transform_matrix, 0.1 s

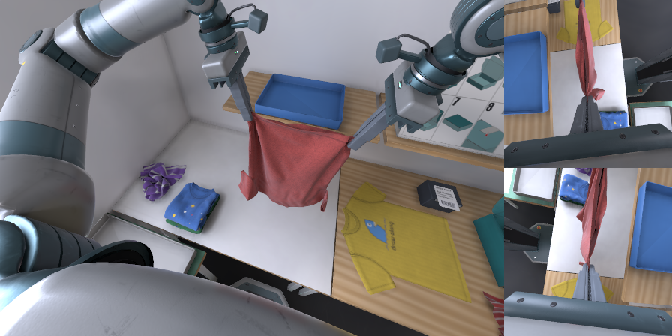R 509 -114 1280, 10 21 -97, 100 -3 9, 3. L 511 160 1296, 9 -25 -96, -100 -4 -8, 3. Base. Head 18 52. Camera 128 24 1594, 58 19 -79, 31 -95 0
right matrix: 0.008 0.995 0.095 0.509 0.978 -0.028 0.206 -0.114 0.208 0.092 -0.974 1.280; gripper: 0.003
left matrix: 0.022 -0.996 0.091 0.511 -0.966 -0.045 -0.255 0.160 0.258 -0.083 -0.963 1.296; gripper: 0.003
base: 0.000 0.000 0.000
head: 0.315 0.909

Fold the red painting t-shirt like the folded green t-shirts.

right matrix: -0.007 0.996 0.087 0.507 0.984 -0.009 0.178 -0.118 0.178 0.087 -0.980 1.292; gripper: 0.000
left matrix: -0.027 -0.996 0.079 0.511 -0.970 0.007 -0.243 0.160 0.242 -0.083 -0.967 1.292; gripper: 0.000
